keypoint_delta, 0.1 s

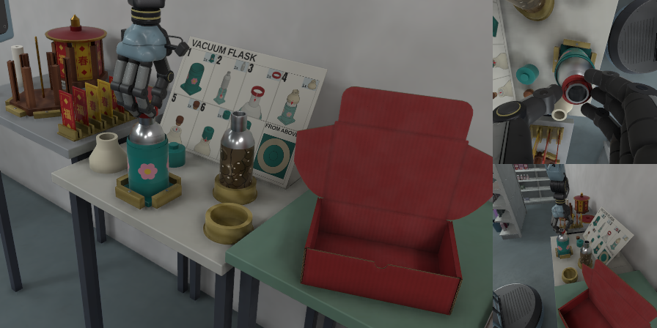R -195 432 1078, -2 100 -2, -51 -3 -86, 43, tips 0 -31 176, 30 22 176, 0 35 179, -30 22 176. Camera 622, 3 47 88, 100 -6 0

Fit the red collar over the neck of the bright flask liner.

R499515500493500487509501513t500509497i500500500m500485496r500500500
